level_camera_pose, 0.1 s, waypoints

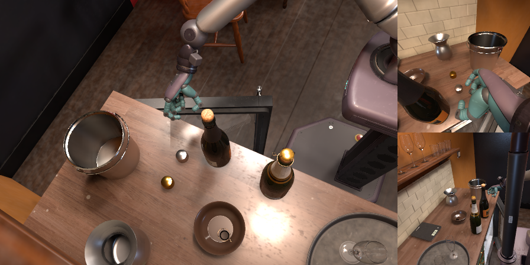R -148 789 381, 28 78 -56, -93 7 -36, 24, tips 16 20 106, 16 74 107, 6 43 74, -10 40 66, -21 39 60. Camera 1855, -13 92 38, 99 14 0
R463697345528578444407507464024t500500500i500500500m500500500r500500500l500500500

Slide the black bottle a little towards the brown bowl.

R470711348526576440406505466024m500500499l500500499
